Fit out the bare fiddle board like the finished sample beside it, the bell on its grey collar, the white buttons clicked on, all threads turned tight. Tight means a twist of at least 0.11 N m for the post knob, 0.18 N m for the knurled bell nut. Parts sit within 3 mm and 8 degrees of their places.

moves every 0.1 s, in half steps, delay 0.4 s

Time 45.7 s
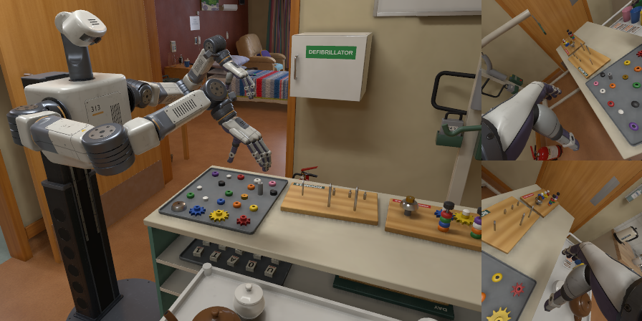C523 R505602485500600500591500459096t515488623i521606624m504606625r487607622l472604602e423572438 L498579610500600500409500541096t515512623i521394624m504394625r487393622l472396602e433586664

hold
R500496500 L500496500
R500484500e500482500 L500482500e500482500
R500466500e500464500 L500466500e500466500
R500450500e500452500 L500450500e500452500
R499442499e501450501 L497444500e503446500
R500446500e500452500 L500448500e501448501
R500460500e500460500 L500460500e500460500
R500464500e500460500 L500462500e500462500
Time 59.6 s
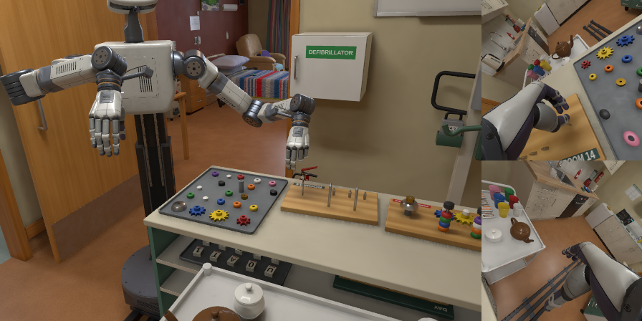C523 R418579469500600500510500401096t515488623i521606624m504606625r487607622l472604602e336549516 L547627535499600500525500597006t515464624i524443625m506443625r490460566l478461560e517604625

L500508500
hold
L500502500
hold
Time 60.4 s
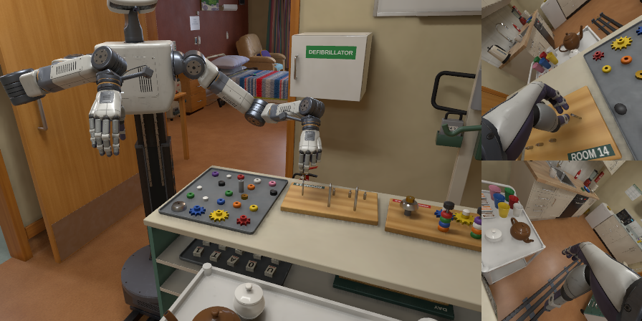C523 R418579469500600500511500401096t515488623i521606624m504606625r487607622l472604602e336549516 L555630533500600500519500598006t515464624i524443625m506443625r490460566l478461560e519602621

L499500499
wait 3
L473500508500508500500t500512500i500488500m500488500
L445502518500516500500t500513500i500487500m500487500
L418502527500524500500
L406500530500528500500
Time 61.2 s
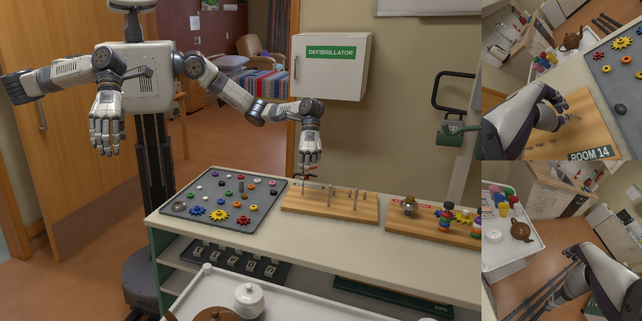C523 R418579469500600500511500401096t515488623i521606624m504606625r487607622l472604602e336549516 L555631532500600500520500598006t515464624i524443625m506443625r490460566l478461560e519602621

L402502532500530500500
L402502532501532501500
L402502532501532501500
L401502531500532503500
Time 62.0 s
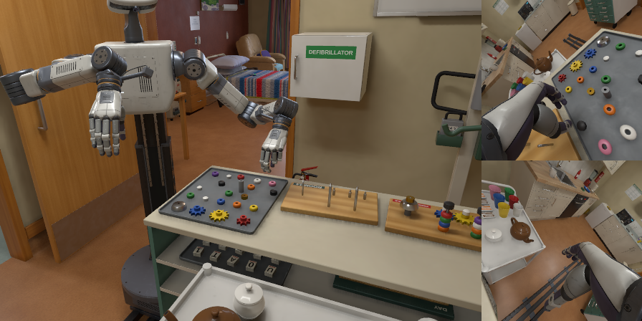C523 R418579469500600500511500401096t515488623i521606624m504606625r487607622l472604602e336549516 L523631543501600500551500586032t515477624i524430625m506430625r490460566l478461560e512607633

L448538515
L478546506
L496534502
L500516500
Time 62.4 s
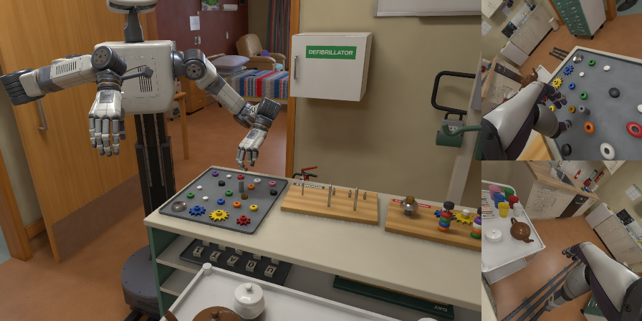C523 R418579469500600500510500401096t515488623i521606624m504606625r487607622l472604602e336549516 L504633549500600500568500573032t515477624i524430625m506430625r490460566l478461560e507609639

L500504500499502501500
hold
L500498500500500500500
hold
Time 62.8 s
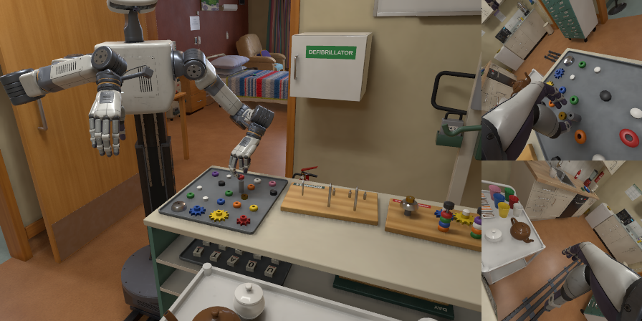C523 R418579469500600500511500401096t515488623i521606624m504606625r487607622l472604602e336549516 L499640550500600500571500570032t515477624i524430625m506430625r490460566l478461560e503611641

hold
L503518500
L504534501
L503546503
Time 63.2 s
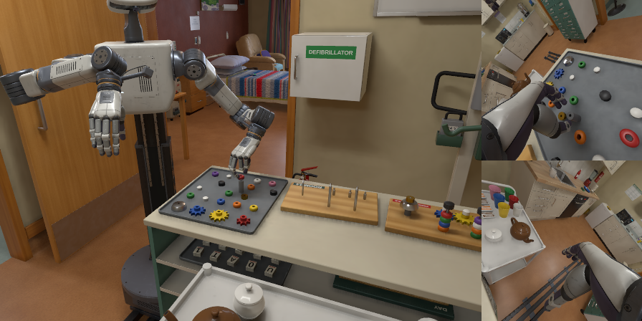C523 R418579469500600500511500401096t515488623i521606624m504606625r487607622l472604602e336549516 L499640550500600500571500570032t515477624i524430625m506430625r490460566l478461560e503611641

L501544501
L500538500
L500530500
L500518500
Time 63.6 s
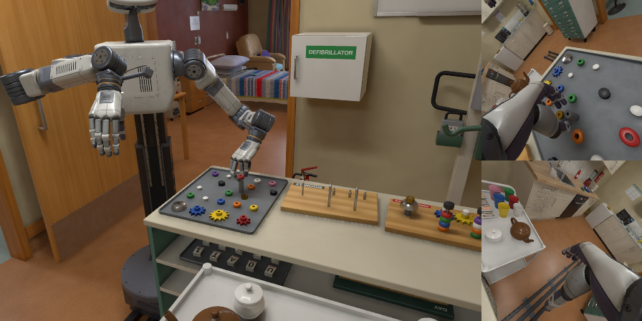C523 R418579469500600500510500401096t515488623i521606624m504606625r487607622l472604602e336549516 L499644550500600500571500570032t515477624i524430625m506430625r490460566l478461560e502612642

L500510500
hold
hold
hold
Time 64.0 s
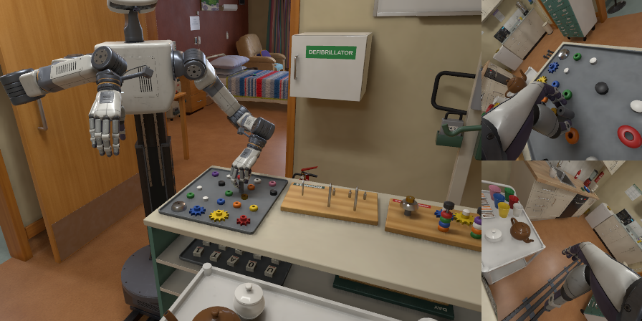C523 R418579469500600500510500401096t515488623i521606624m504606625r487607622l472604602e336549516 L499652550500600500571500570032t515477624i524430625m506430625r490460566l478461560e500613642

Lt500487500i500511500m500511500
hold
Li500511500m500511500
Lt500496498i499502499m500502499r500500499l501500499
Lt501492497i499503498m500502498r500500497l501500497
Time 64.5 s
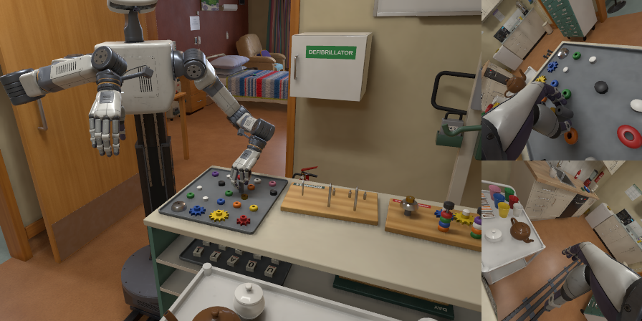C523 R418579469500600500511500401096t515488623i521606624m504606625r487607622l472604602e336549516 L499652550500600500571500570032t515477624i524430625m506430625r490460566l478461560e499613642

hold
L503484500t501491498i499504499m500503499r500500497l501500497
L510452498r500500497l501500497
L532432489500492500500t500493498r500500497e526490483
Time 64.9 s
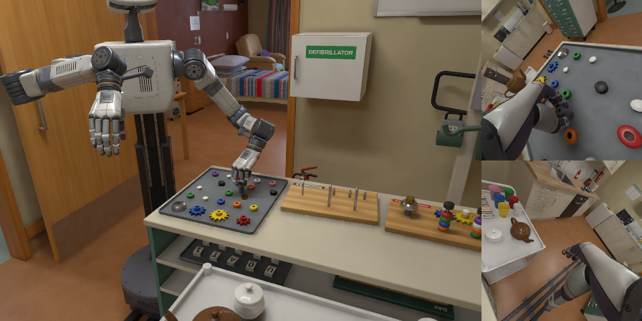C523 R418579469500600500511500401096t515488623i521606624m504606625r487607622l472604602e336549516 L499652550500600500571500570014t515468625i524439625m506439625r490460566l479461560e499613642

L564436478500480500500i499505499r500500497l500500498e530490473
L592446468500470500500r500500497l500500498e531488466
L605454466500466500500
L609458465500466500500r500499497l500499498
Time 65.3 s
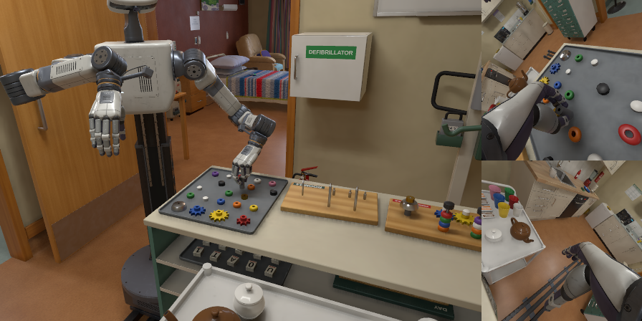C523 R418579469500600500511500401096t515488623i521606624m504606625r487607622l472604602e336549516 L501646550500600500571500570013t515466624i524438625m507439625r490460562l479461556e501612642

L605460466500468500500
L605458466500468500500
L606458465500466500500
L606462465501466499500r499499499l500499499
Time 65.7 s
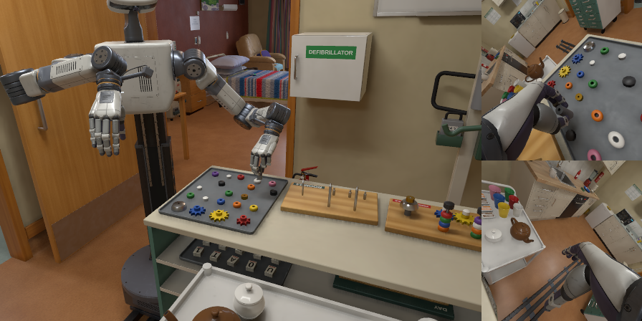C523 R418579469500600500511500401096t515488623i521606624m504606625r487607622l472604602e336549516 L519636544500600500555500584013t515466624i524438625m507439625r490460559l479461553e507610636

L602470466500466497500
L581494474500472497500
L548526484r500498499l500499499
L520542494
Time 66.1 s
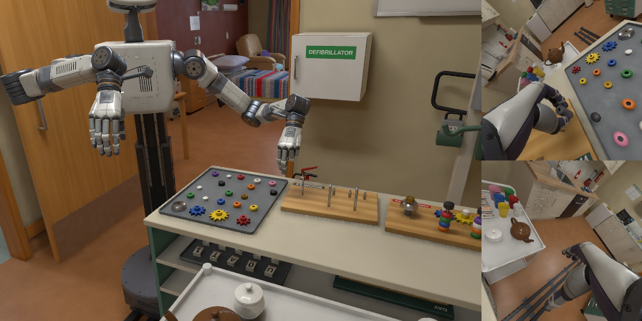C523 R418579469500600500510500401096t515488623i521606624m504606625r487607622l472604602e336549516 L541627537499600500534500594013t515466624i524438625m507439625r490460557l479460552e515604627

L504530498
L500512500
hold
hold
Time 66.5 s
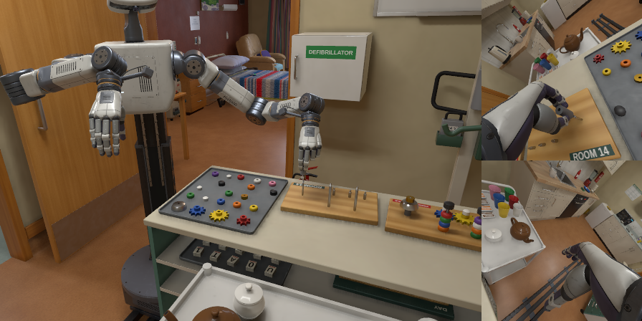C523 R418579469500600500510500401096t515488623i521606624m504606625r487607622l472604602e336549516 L555628532500600501519500598013t515466624i524438625m507439625r490458556l478458551e520600621

hold
L499504499
L497506497
L497508497
L499508499
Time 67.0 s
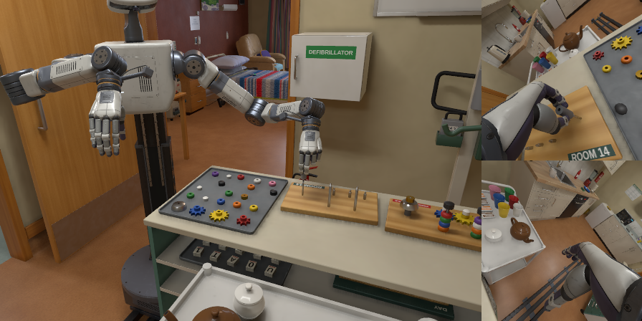C523 R418579469500600500511500401096t515488623i521606624m504606625r487607622l472604602e336549516 L555631532500600500520500598013t515466624i524438625m507439625r490457556l478458551e520601621

L500508500
L500508500
L499506501
L499504501
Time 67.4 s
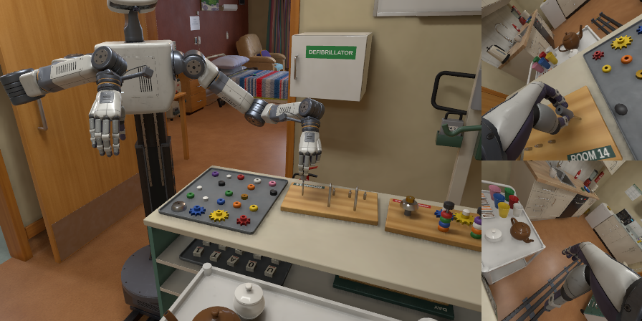C523 R418579469500600500511500401096t515488623i521606624m504606625r487607622l472604602e336549516 L555632532500600500520500598013t515466624i524438625m507439625r490457556l478458551e519602621

L500502500
hold
hold
hold
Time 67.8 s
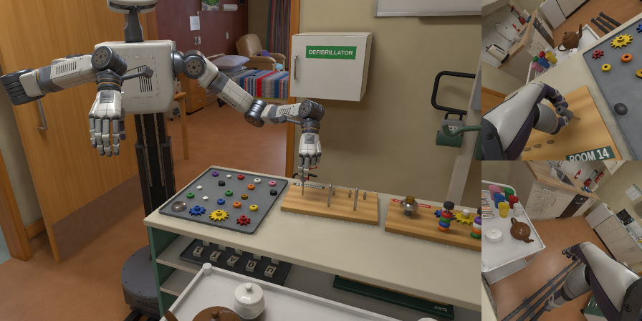C523 R418579469500600500511500401096t515488623i521606624m504606625r487607622l472604602e336549516 L555633532500600500520500598013t515466624i524438625m507439625r490457556l478458551e519602621

L500524500
L500550500
L500566500
L499562499
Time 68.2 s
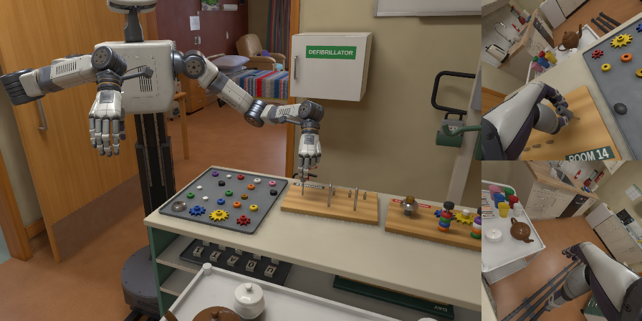C523 R418579469500600500511500401096t515488623i521606624m504606625r487607622l472604602e336549516 L555634532500600500520500598013t515466624i524438625m507439625r490457556l478458551e519602621

L499546499
L499526499
L499510499
L499504499
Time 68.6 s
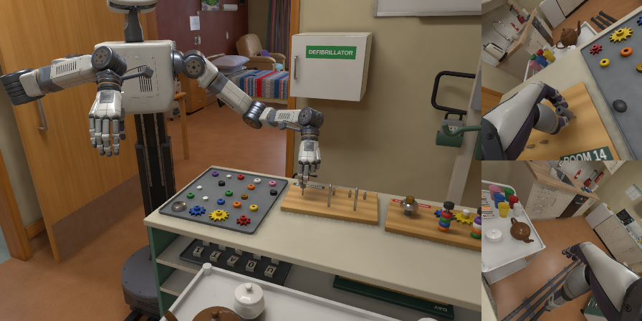C523 R418579469500600500511500401096t515488623i521606624m504606625r487607622l472604602e336549516 L555641532500600500520500598013t515467624i523439625m507439625r490457556l478458551e517605620

hold
hold
Lt501496499i500501499m500501499
Lt500499500i500499500m500499500
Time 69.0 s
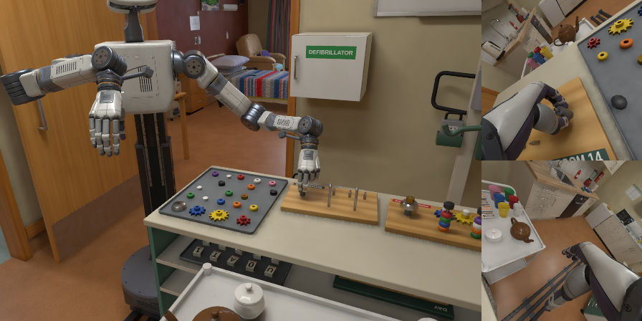C523 R418579469500600500511500401096t515488623i521606624m504606625r487607622l472604602e336549516 L555648532500600500520500598013t514467624i523439625m507440625r490457556l478458551e515606620

Lt500502500i500498500m500498500
Lt500504500i500496500m500495500
Lt500510499i500490500m500489500r500501502l500501501
Lt501523500i500480501m500480501r500503503l501502505
Lt501522500i500478500m500479501r500502506l500502504
Lm500484500r500501504l501502506
Lt500506500
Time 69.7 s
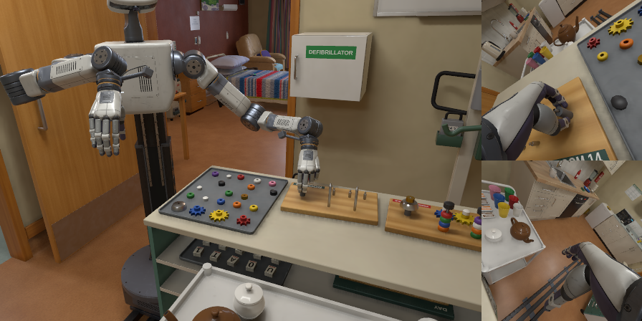C523 R418579469500600500510500401096t515488623i521606624m504606625r487607622l472604602e336549516 L555648532500600500520500598019t514471624i523436625m507437625r490457556l478458551e515607620

Lr500499504l501500504
Ll500500502
Lr500500502l500500502
L500498500r500500502
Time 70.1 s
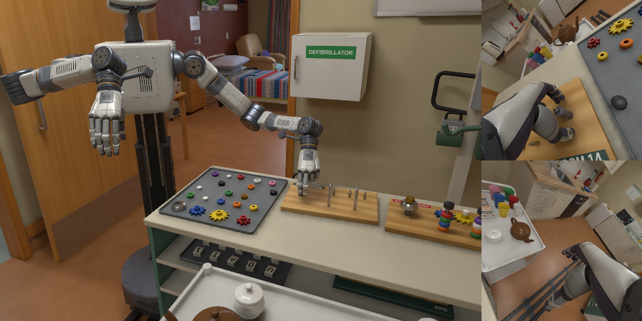C523 R418579469500600500510500401096t515488623i521606624m504606625r487607622l472604602e336549516 L555648532500600500520500598064t515493624i523414625m507414625r490460561l478461556e515607620

L500496500r500501501
L500478500r500501501
L500450500
L489426500500502500500
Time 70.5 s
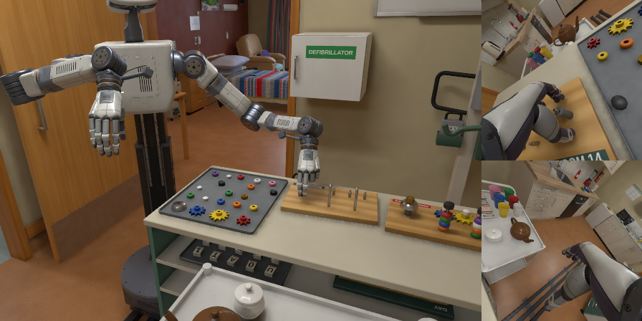C523 R418579469500600500511500401096t515488623i521606624m504606625r487607622l472604602e336549516 L555648532500600500520500598066t515494624i523413625m507412625r490459564l478461559e515607620

L469418498499508501500
L439436495500516500500
L409472492500522500500
L391500489501528501500
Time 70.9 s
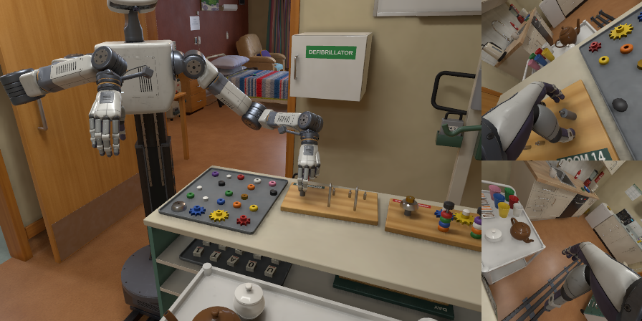C523 R418579469500600500511500401096t515488623i521606624m504606625r487607622l472604602e336549516 L555641532500600500520500598066t515494624i523413625m507412625r490460566l478461560e516605620

L383510487500530503500
L385510489500530500500e480524498
L386510490500530500500
L385508489499530501500
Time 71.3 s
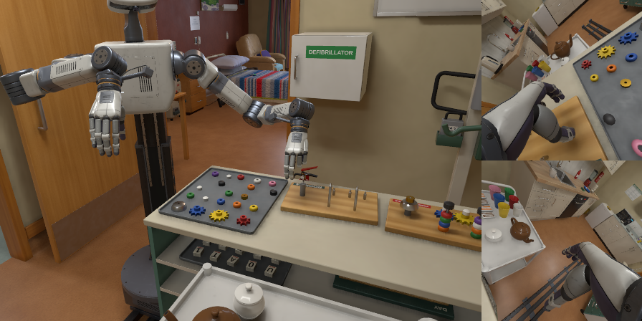C523 R418579469500600500510500401096t515488623i521606624m504606625r487607622l472604602e336549516 L541631531501600500531500595066t515494624i523413625m507412625r490460566l478461560e517604623

L385508489500530503500
L385508489501530501500
L385508489500530500500
L385508489499528501500e481520471
